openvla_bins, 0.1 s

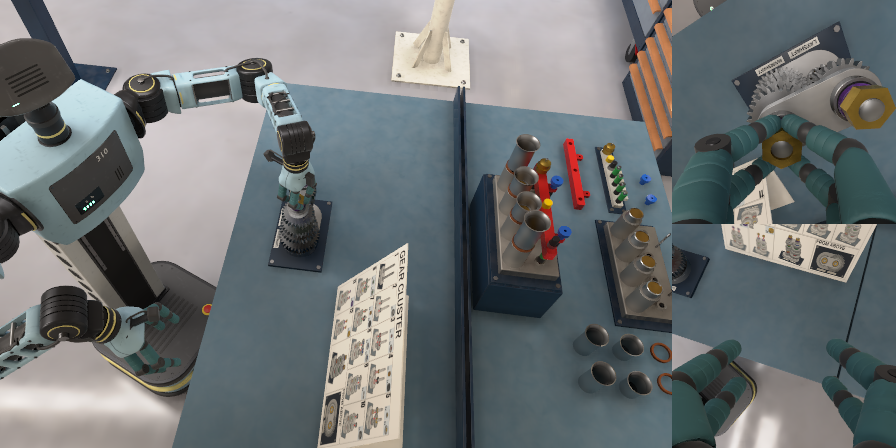R -323 227 974, 47 39 79, 20 83 -53, 70, tips 19 -43 130, 19 43 131, -19 43 131, -19 -42 131. L -97 -63 1287, -4 56 83, 56 -68 48, 0, tips 20 5 130, 19 -10 131, -19 -14 129, -19 10 132. Base. Camera 2113, 3 -55 -83

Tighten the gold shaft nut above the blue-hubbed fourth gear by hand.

128 128 128 128 128 128 160 128 128 128 128 128 128 128 128 128 128 128 128 128 128 128 127 151 162 0 128 128 128 128 128 128 128 128 128 128 128 128 128 128 128
